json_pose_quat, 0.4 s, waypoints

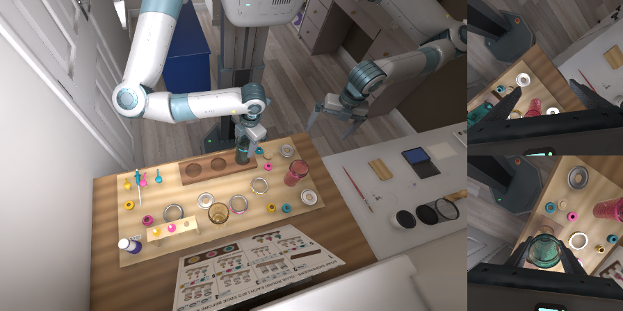R 428 -109 960, 0 0 -100, 91 42 0, 66. L 449 199 1020, 0 0 -100, 42 91 0, 128. Base. Camera 838 -274 1656, -47 15 -87, 20 98 5
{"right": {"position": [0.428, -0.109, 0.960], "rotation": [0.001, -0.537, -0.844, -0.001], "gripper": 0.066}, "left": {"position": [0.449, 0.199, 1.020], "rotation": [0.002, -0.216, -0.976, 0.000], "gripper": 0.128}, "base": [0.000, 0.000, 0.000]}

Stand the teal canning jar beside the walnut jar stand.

{"right": {"position": [0.428, -0.109, 0.944], "gripper": 0.056}}
